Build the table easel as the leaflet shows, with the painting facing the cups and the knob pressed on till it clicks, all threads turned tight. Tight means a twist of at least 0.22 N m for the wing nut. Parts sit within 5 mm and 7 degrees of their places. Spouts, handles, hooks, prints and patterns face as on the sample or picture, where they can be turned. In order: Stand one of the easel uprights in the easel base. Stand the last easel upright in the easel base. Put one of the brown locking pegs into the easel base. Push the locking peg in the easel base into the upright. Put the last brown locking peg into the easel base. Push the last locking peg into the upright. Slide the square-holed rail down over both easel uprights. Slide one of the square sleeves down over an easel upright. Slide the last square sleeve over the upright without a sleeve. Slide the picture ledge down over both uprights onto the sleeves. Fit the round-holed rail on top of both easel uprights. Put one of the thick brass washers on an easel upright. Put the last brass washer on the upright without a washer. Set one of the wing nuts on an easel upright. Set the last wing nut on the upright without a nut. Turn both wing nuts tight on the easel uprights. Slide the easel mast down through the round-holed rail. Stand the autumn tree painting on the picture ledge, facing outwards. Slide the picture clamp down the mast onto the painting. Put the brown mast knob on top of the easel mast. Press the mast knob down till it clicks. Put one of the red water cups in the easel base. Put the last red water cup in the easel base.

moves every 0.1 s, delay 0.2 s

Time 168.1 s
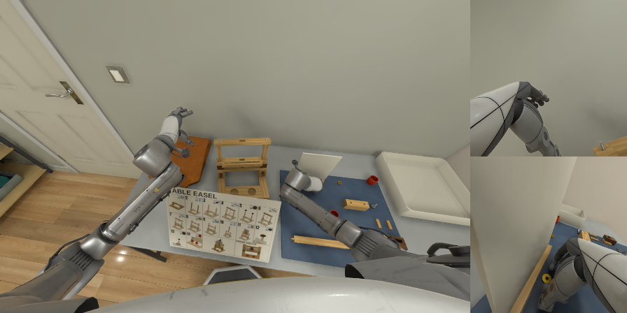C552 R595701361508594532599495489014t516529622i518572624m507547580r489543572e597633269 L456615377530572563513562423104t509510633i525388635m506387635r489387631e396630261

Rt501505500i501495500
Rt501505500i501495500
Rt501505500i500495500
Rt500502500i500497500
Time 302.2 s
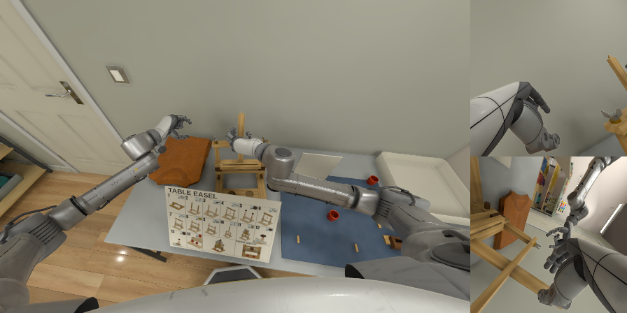C552 R505623376496526597400501495040t514522634i525578635m507578635r489578631e610613293 L447632394552572546484561423029t514480634i516418635m507453580r489456571e378610274

Rt499492501i500510502m500506501r500494498
Rt497481502i500518502m500517502r499479486
Rt496473500i501528500m500527501r500467464
Rt496476497i501524497m500527499r501472450
Rm500518498r502488458
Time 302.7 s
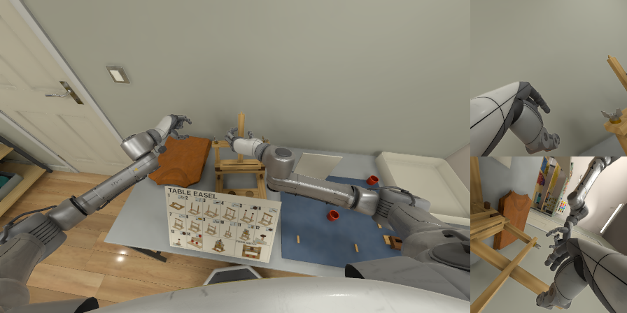C552 R505623376496526597400501495076t511504636i525598638m507595637r488555614e610613293 L447632394552572546484561423029t514480634i516418635m507453580r489456571e378610274

Rr501498481
Ri500504499r501500493
Rt500499500r500501497
R501498499499499499500t501507501i500501499m500496500r500501497 L500495499
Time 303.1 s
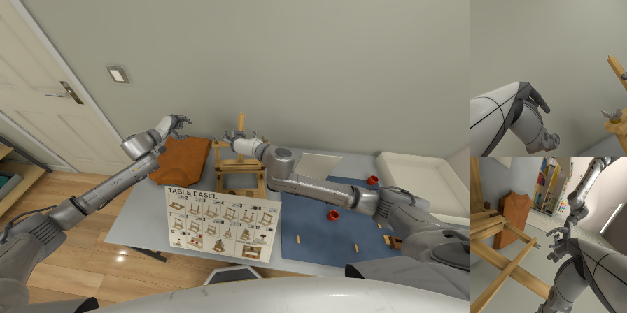C552 R505623376496526597400501495104t509491633i526609636m507613635r489543575e610613293 L447632394552572546484561423029t514480634i516418635m507453580r489456571e378610273

R501498499496498496500t502511501i500495500m500492500 L501489500501500500500
R504498499493496492500t502513501i500491500m500490500 L503477500503499501500
R510499498489495486500t502511500i500494499m500489500 L505463499506497502500
R517500497485494481500t502510500m500489500 L508453491509495503500
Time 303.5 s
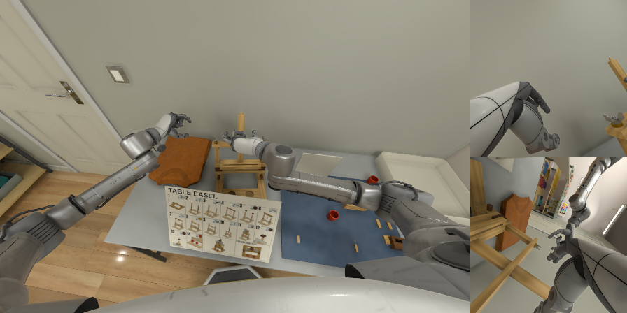C552 R506623376494531595401506492087t510501634i525604637m507605635r489544572e613606298 L447628395551571548484563424029t514480634i516418635m507453580r489456571e377609274

R523501496483494478500t502510500i500496499m500489500 L510450479512494506500
R527502496482495477500t502511500i500493499m500489500 L509454469515494509500
R530503495481496477500t502511500i500491499m500489500 L507461463516494510500
R532503496480496478500t502509500i500490500m500489500 L505474467513495509500e506516480
